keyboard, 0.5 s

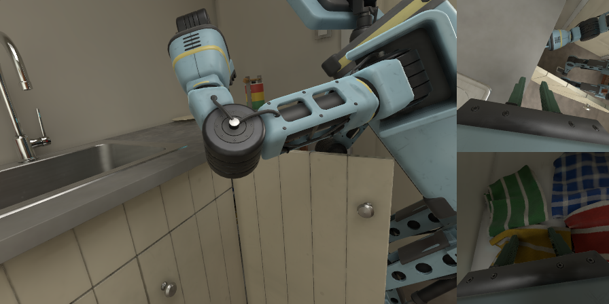R -55 519 966, -62 72 29, 44 2 90, 60. L -22 53 679, 17 88 44, 93 0 -37, 30. Base. Camera 1064, -3 26 96, 99 12 0

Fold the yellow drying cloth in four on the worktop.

R> d19 s15
